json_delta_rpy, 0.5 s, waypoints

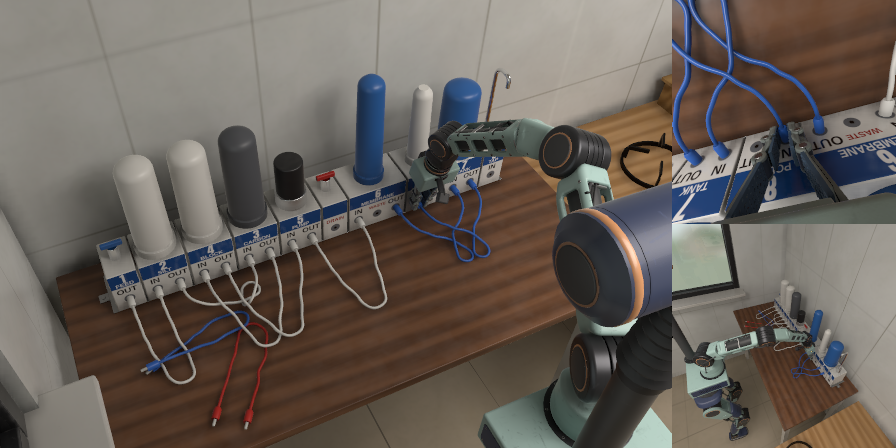R 725 -60 54, 31 0 -95, -1 100 0, 14. Base. Camera -316 605 1298, 62 -26 -74, -39 -92 -1

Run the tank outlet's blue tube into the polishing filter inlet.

{"arm": {"position": {"x": 2.3, "y": 0.2, "z": 1.4}, "rotation": {"roll": 0.0, "pitch": -0.2, "yaw": 0.0}, "grip": 0.27}}
